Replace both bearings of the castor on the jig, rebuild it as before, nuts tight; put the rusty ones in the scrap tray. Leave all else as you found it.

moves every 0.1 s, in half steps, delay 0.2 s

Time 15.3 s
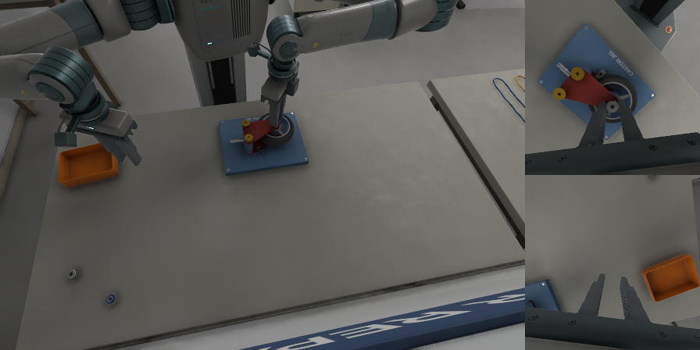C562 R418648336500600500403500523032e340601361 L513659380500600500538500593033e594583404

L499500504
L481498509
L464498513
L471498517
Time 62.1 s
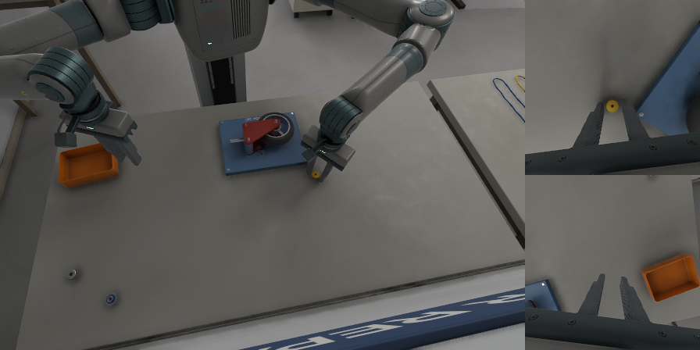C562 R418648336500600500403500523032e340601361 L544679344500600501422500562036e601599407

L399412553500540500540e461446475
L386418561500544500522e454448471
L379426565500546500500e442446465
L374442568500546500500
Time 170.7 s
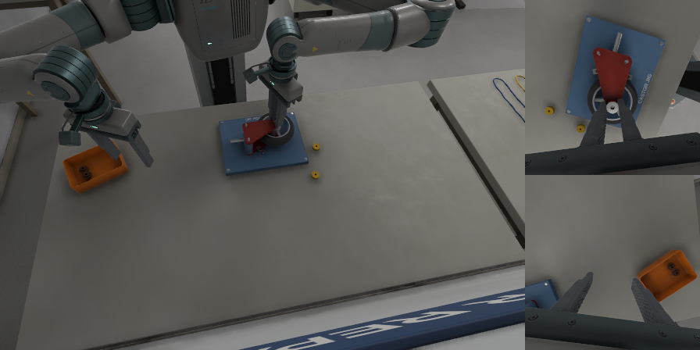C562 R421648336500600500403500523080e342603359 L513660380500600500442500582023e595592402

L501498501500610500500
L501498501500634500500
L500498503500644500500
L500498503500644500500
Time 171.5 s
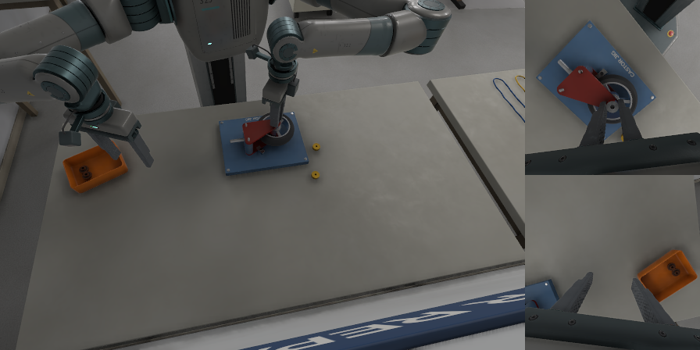C562 R421648336500600500403500523080e342603359 L513660380500600500549499587024e595597402

L500498503500532500500
hold
hold
hold
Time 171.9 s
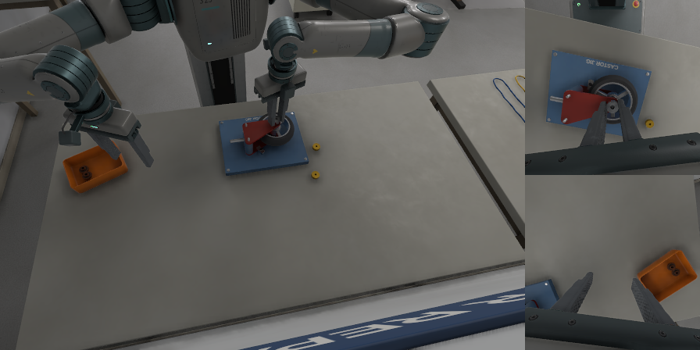C562 R421648336500600500403500523080e342603359 L513660380500600500586500550023e595599402

L501498501500534500500
L501498501500566500500
L500498503500594500500
L502498504499598501500
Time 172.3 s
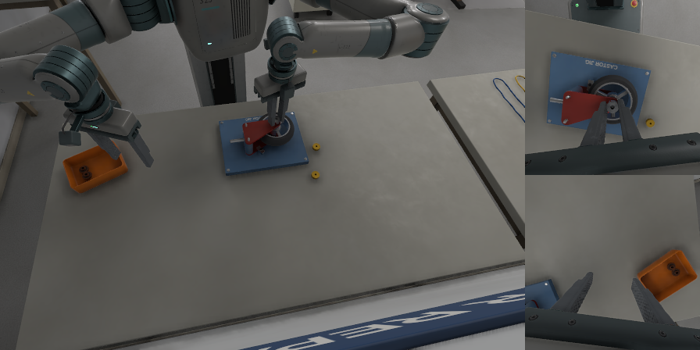C562 R421648336500600500403500523080e342603359 L513660380500600500588500547022e595599401

L502500504499572501500
hold
hold
hold
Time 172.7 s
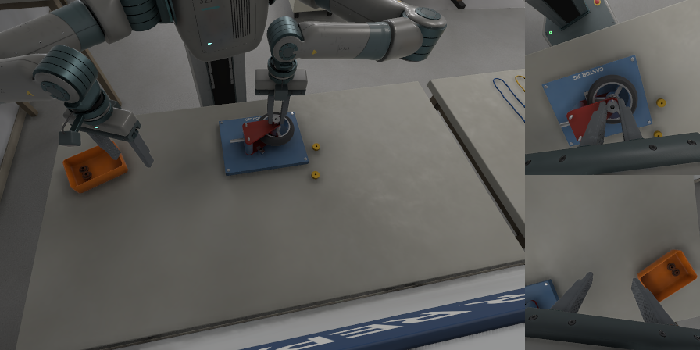C562 R420648336500600500403500523080e342603359 L513660380500600500600500498024e595601401

hold
L500500503500502500517
hold
hold
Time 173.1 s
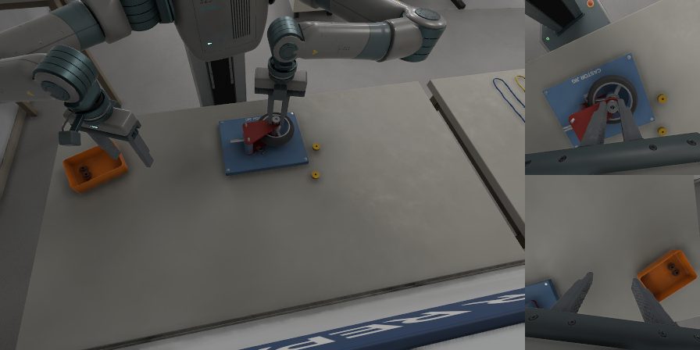C562 R420648336500600500403500523080e342603359 L513660380500600500600500494024e595602401

L501498501
hold
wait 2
L500486503
L503474503500498500500
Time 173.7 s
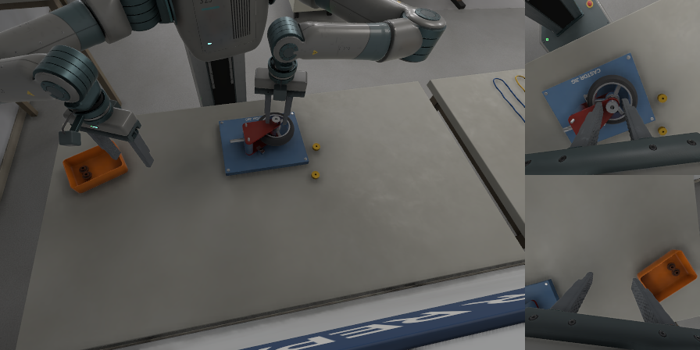C562 R421648336500600500403500523080e342603359 L513660380500600500600500493041e595602401

L520462496499480499500
L541460491499456499500e526466527
L564480483500424500500e543476542
L581506480500400500500
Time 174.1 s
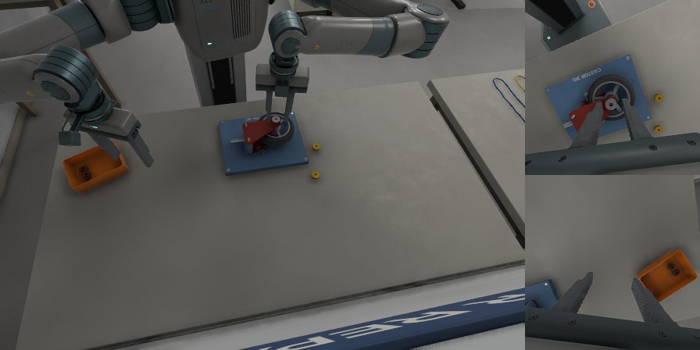C562 R420648336500600500403500523080e342603359 L515656379500600500600500499041e595599402

L587532477500386500500
L587546477500382500500
L581556480500380500500
L577560479500380500500
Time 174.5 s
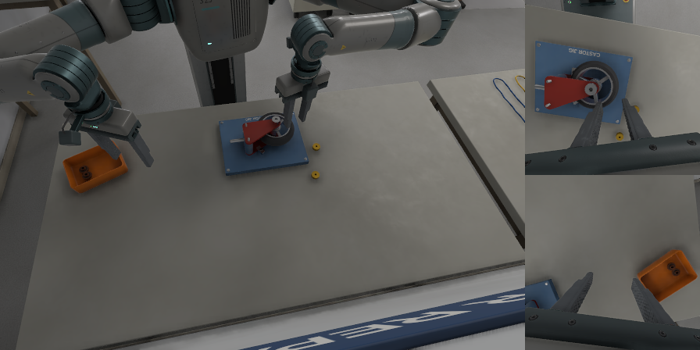C562 R421647336500600500403500523080e342603359 L528657376500600500584500555041e604597410

L573564480500380500500
L566562482499382499500e531532537
L552550488499394499500e521524528
L534534493499414499500e512516517
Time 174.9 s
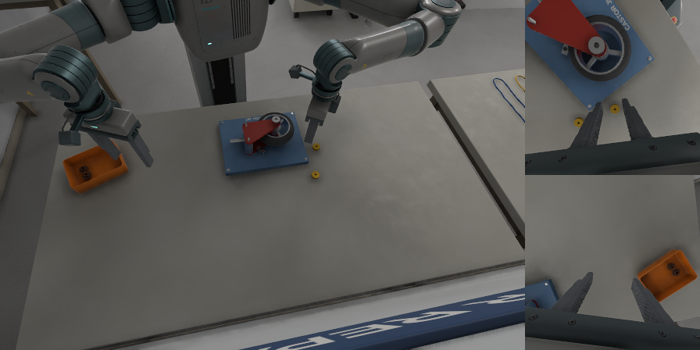C562 R421648336500600500403500523080e342603359 L542668372499600500526500597041e611604419

L515518498500446500500e505510507
L506506500
hold
hold
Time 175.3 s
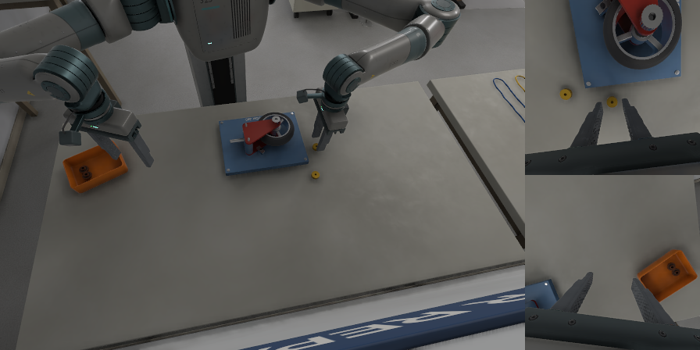C562 R421648336500600500403500523080e342603359 L547674370500600500478500598041e614607423

hold
hold
hold
L499498501
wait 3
L500506503
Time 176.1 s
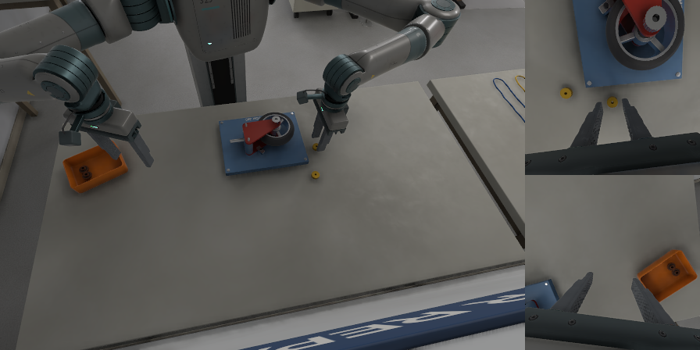C562 R421648336500600500403500523080e342603359 L547674370500600500477500597041e614607423

L500514503
L500524503
L500528503
L500526503
L501520501499498499500
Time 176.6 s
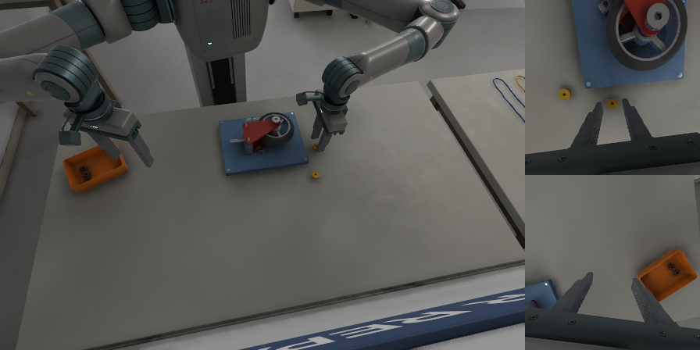C562 R421648336500600500403500523080e342603359 L547676370500600500477500597041e614608422

L500512503
hold
L499500501500500500500
hold
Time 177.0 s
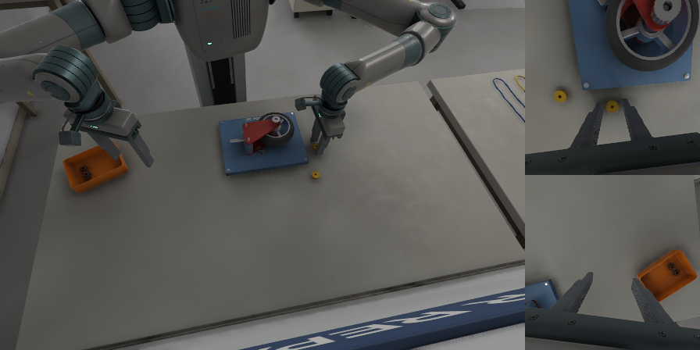C562 R421648336500600500403500523080e342603359 L547681370500600500476500597041e614611422

L501498501500500500460
hold
hold
hold
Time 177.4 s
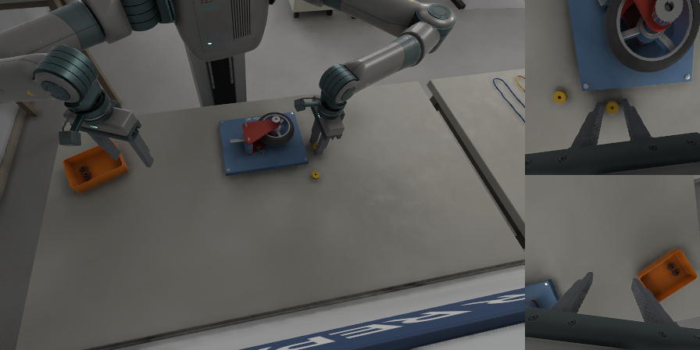C562 R421648336500600500403500523080e342603359 L547681370500600500476500597026e614611422

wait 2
L499488501
L497474503500494500500
L486450503500470500500
L470432505500444500500
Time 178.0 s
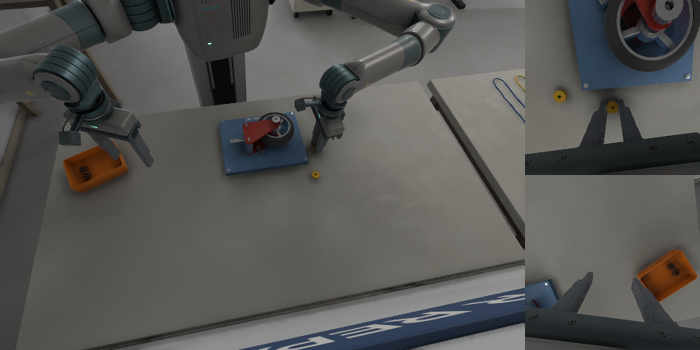C562 R421648336500600500403500523080e342603359 L547681370500600500476500597023e614611422

L442416509500422500500
L418410512500412500500e453440445
L397414514500406500500e438432434
L389422514501404501500
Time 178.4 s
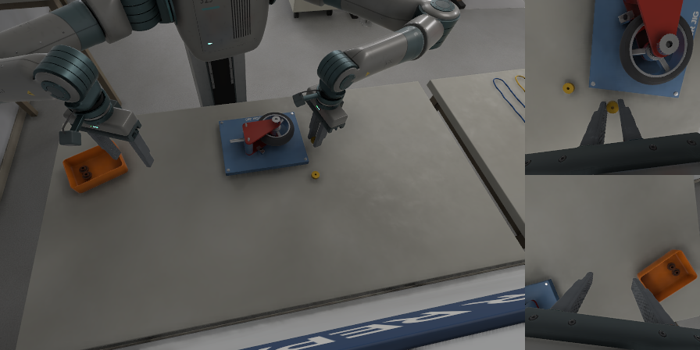C562 R421648336500600500403500523080e342603359 L543670371500600500451500587023e612605419

L380438517501404501500
L375454517500404503500
L369476518500402503500
L369490518500402503500
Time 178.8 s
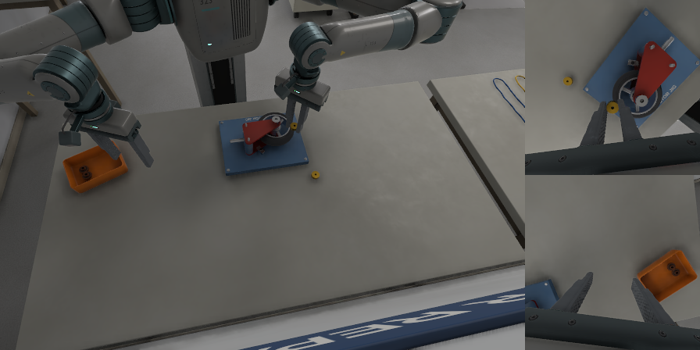C562 R420648336500600500403500523080e342604359 L524657372501600500412501547023e600593407

L379500516501402501500
L396506515500406500500
L427510511499418501500
L456514509499436501500
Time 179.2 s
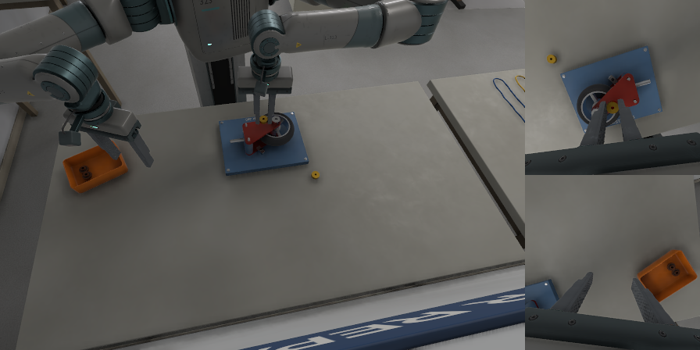C562 R421648336500600500403500523080e342604358 L501654375501600500401501490023e583586395

L482510505500460503500
hold
hold
hold
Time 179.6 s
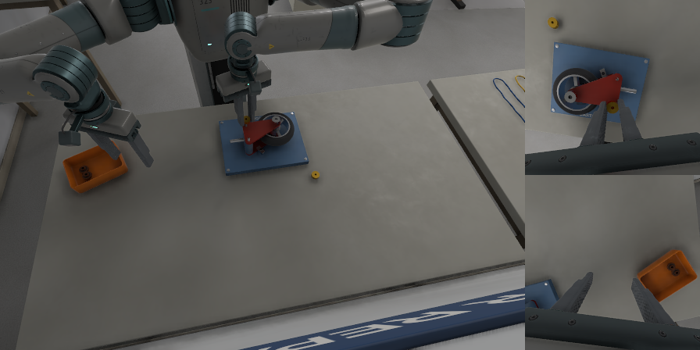C562 R421648336500600500403500523080e342604358 L491656376500600500413501450023e574584390

L500506503
L501512501
L503518503499500499500
L501516501
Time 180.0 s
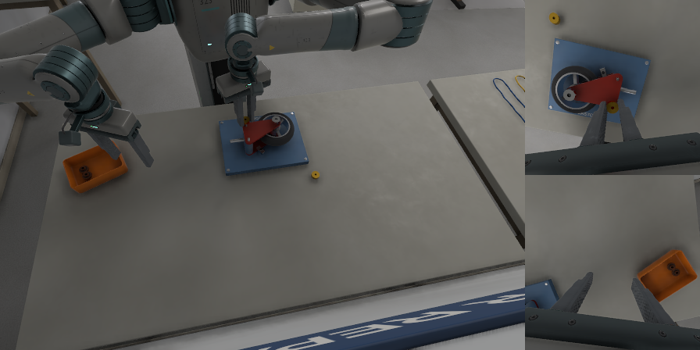C562 R421648336500600500403500523080e342604358 L490656376500600501415500448023e574584390

L500512503
L500504503
hold
hold
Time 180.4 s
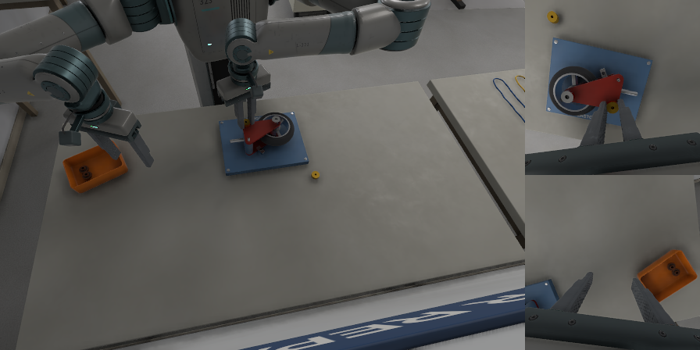C562 R421647336500600500403500523080e342604358 L491659376500600500415500448023e574586390

L500504503500548500500e500508497
L500504503500594500500
L500504503500628500500
L500504503500636500500
L500504503500638500500
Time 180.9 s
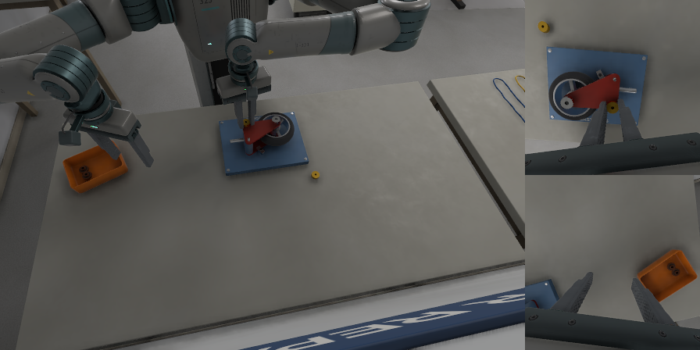C562 R421647336500600500403500523080e342603358 L491659376500600500405500469023e574586390

L500504503500640500500
L502502504500640500500
L503504503500632500510e503524497
L503504503500594500505
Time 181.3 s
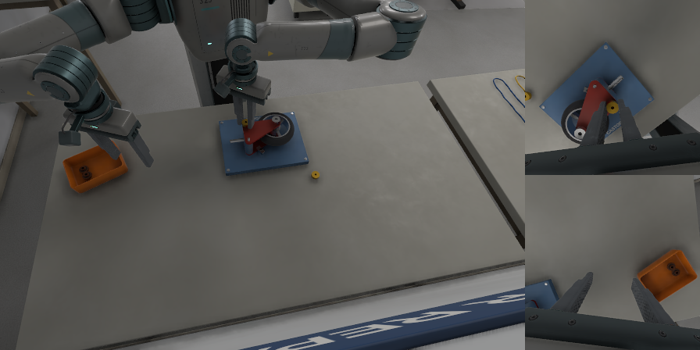C562 R420648336500600500403500523080e342603359 L490659376500600500412500548023e574591389

hold
L500498503
L504496504
L519498512
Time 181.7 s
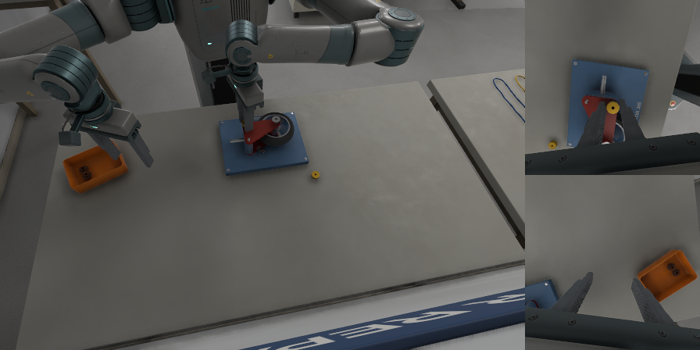C562 R421648336500600500403500523080e342603358 L491660376500600500456500590028e574594388

L536500520
L528500523
L502500515
L457498496
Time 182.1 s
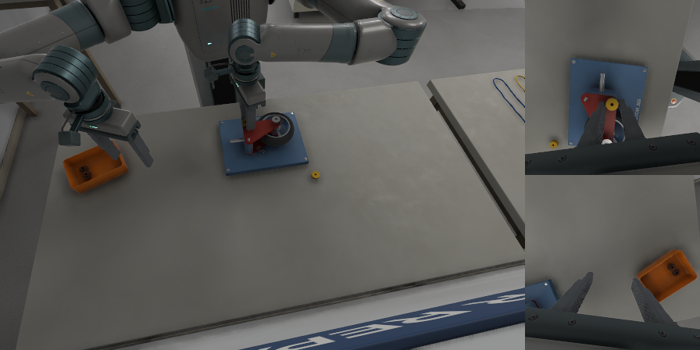C562 R420648336500600500403501523080e342603359 L493660377500600500457500590028e577594390

L431498474
L442498468
L484498477
L541498500
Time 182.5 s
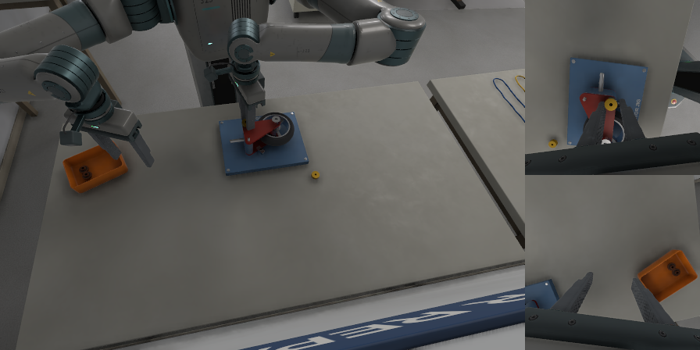C562 R421648336500600500403500523080e342603359 L490660376501600500456501590029e573594388

L574498523
L558498535
L517498526
L459498503
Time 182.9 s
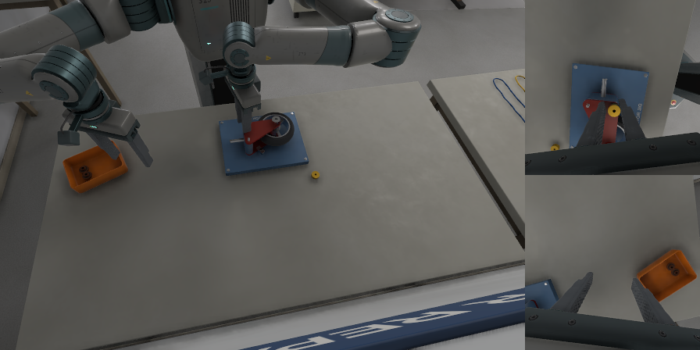C562 R420648337501600500403501523080e342603358 L491660375500600501457499590029e575595389

L427498481
L445498471
L485498478
L543498501
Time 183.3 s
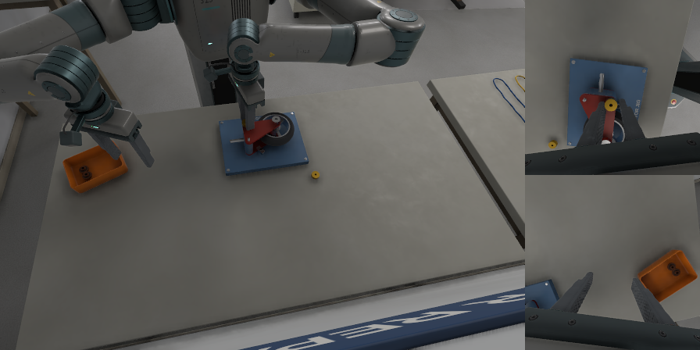C562 R421648336500600500403500523080e342603359 L490660376500600500456500590029e573595388

L574498523
L558498535e558498529
L517498526e514494508
L459498503e461492480
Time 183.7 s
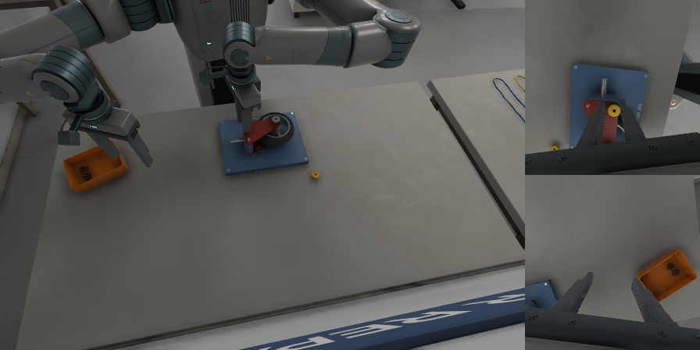C562 R420648337501600500403501523080e342603358 L491660375500600501457499590029e575595389

L427498481e429498464
L445498471500502500500e445500474
L485498478
L544498500
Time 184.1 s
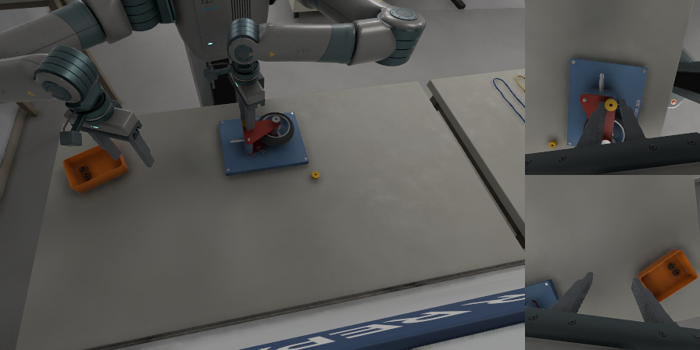C562 R421648336500600500403500523080e342604359 L490660376500600500456500590029e573594388

L574498523
L558500535
L517498526
L459498503
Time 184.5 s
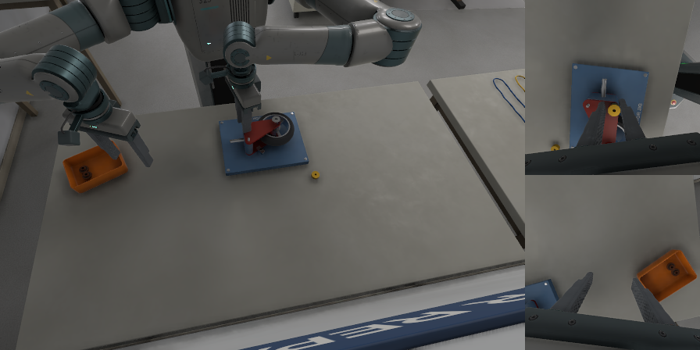C562 R420648337501600500403501523080e342603358 L491660375500600501457499590029e575595389

L427498481
L445498471
L485498478
L544498500
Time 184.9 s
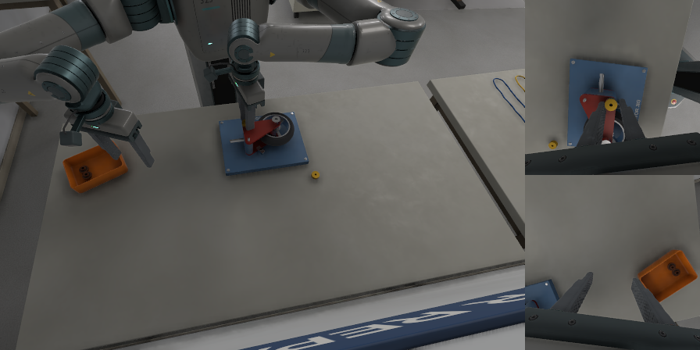C562 R421648336500600500403500523080e342603359 L490660376500600500457500590029e573594388

L574498523
L558498535
L517498526
L461498504
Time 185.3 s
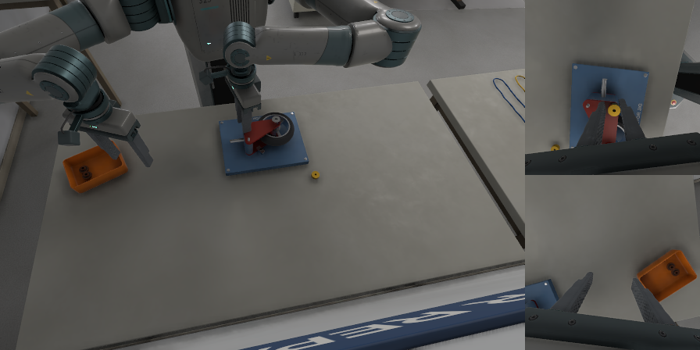C562 R420648337501600500403501523080e342603358 L491660375500600501457499590029e575595389

L427498481
L445498471
L485498478
L544498500
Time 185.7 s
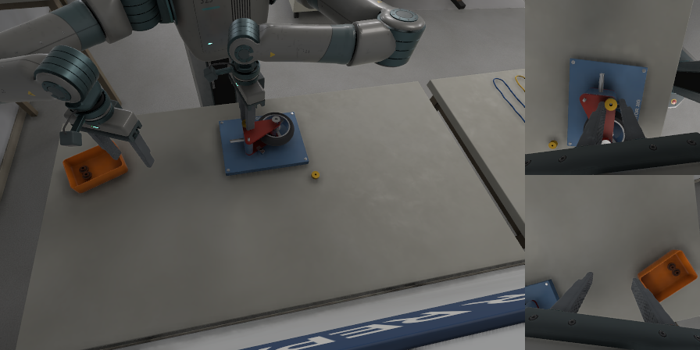C562 R421648336500600500403500523080e342603359 L490660376500600500457500590029e573595388

L574498523e571500536
L551498531
L505498521
L456498503
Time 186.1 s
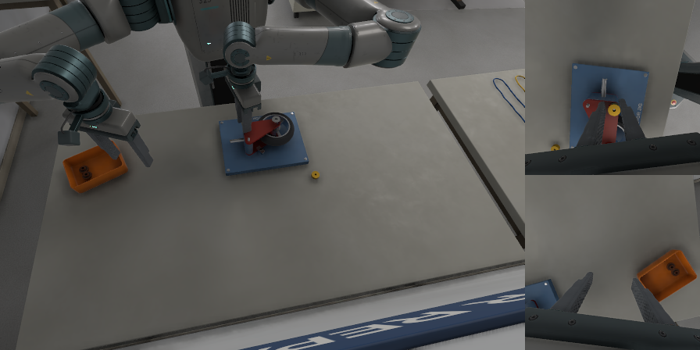C562 R420648337501600500403501523080e342603358 L491660375500600501457499590029e575595389

L440498488
L464498480
L501498484
L538498500
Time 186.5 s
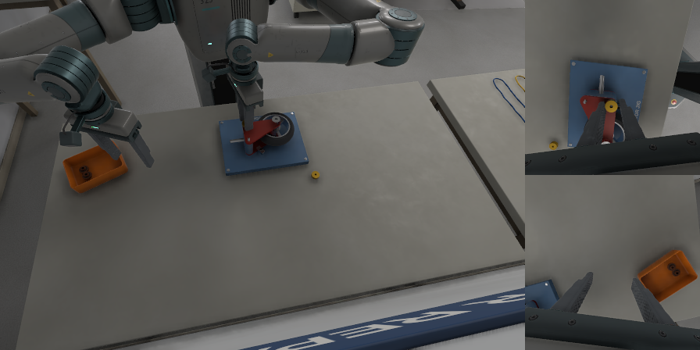C562 R421648336500600500403500523080e342603359 L489660376500600500457500590029e573594388

L560498515
L554500518
L536500509
hold
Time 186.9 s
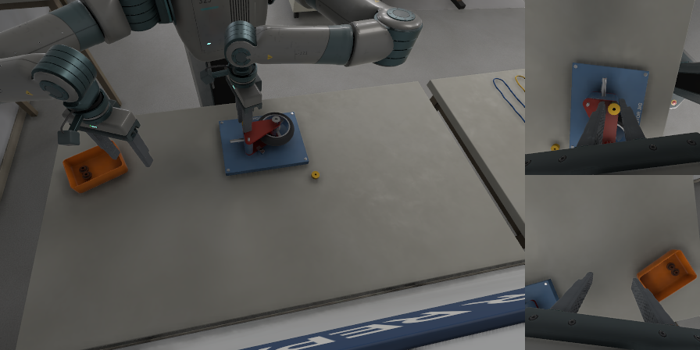C562 R420648337501600500403501523080e342603359 L491660375499600500457499590029e576595389

L510498498
hold
L507498498
L495498506
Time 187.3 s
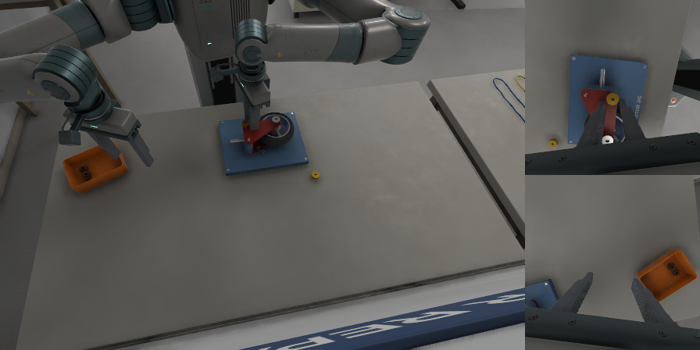C562 R420648337500600500403500523080e342603358 L495660377499600501458499591029e579595391

L478498509
L455498502
L443498488
L465498479
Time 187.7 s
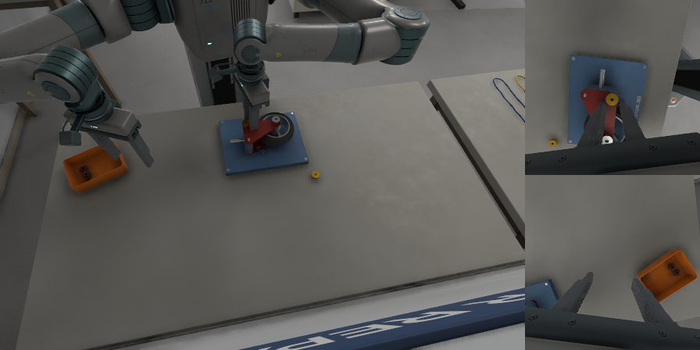C562 R421648336500600500403500523080e342603358 L494660377499600500457499590028e578595390

L498498482
L540498499
L557498515
L535500516
